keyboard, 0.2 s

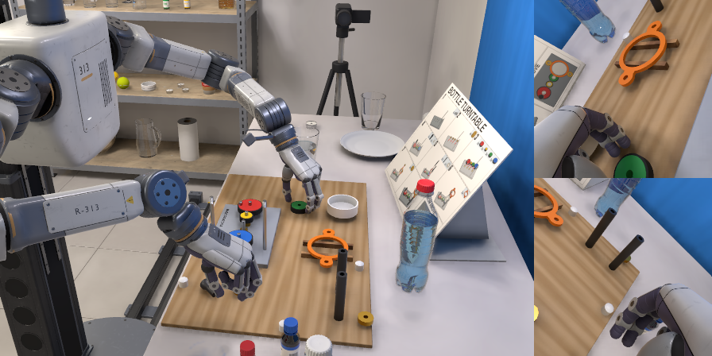R -62 587 710, 0 100 0, 100 0 0, 22, tips 15 29 124, 24 66 125, 6 66 125, -10 40 66, -21 39 60. L 79 658 1129, 0 100 0, -72 0 70, 54, tips 15 -12 125, 23 -83 125, 6 -81 126, -10 -40 66, -21 -39 59. Camera 689, 0 46 89, 100 0 0

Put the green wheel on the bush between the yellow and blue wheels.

L> a1 f4 w1 x3 thumb 0 2 0 index 0 1 0 middle 0 -2 0
